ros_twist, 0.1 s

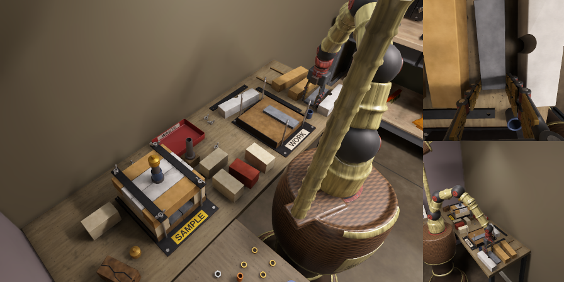R 532 -300 24, 0 1 -100, -91 -41 0, 53. Base. Camera -327 612 981, 62 -26 -74, -39 -92 0

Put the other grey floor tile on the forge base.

twist: {linear: {x: 0.000, y: -0.003, z: 0.065}, angular: {x: 0.00, y: 0.00, z: 0.00}}
gripper: {position: 0.041}
cmd_vel: {linear: {x: 0.000, y: 0.000}, angular: {z: 0.00}}
